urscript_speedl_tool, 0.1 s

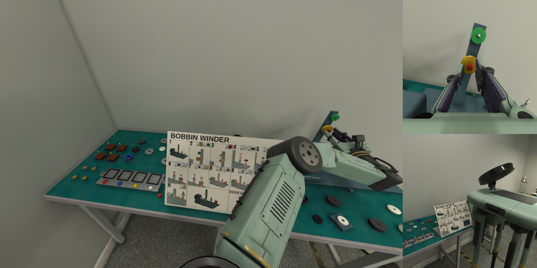R 618 370 517, 14 -1 99, 96 -26 -14, 24. Base. Camera 555, 0 58 81, 100 0 0

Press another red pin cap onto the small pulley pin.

speedl(in_tool([0.096, 0.013, -0.147, 0.26, -0.17, 0.05]), a=5)
rq_move(203)
set_base([0.000, 0.000, 0.00])
